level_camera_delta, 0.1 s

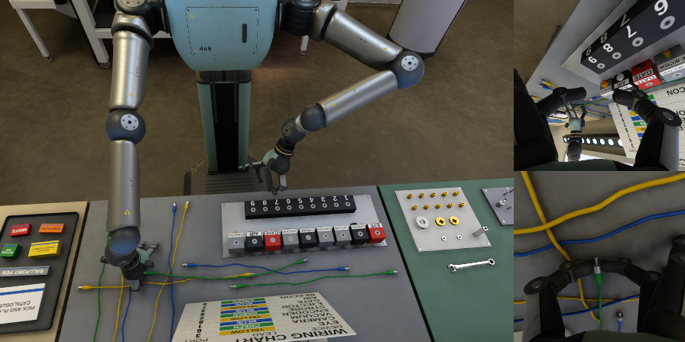R -315 1048 298, 0 100 5, 4 -5 100, 6, tips 0 -16 128, 23 94 136, 0 8 129, -23 94 136. L 74 918 560, -33 88 -34, 72 0 -70, 32, tips 0 26 129, 23 -101 130, 0 -24 131, -23 -103 129. Base. Camera 1049, 4 83 56, 100 -5 0

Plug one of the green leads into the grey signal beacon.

R499486500500500500494t500517490i500493505m500475481r500493505 L500500500500500500499t500500500i500499499m500500500r500500500 B500500500
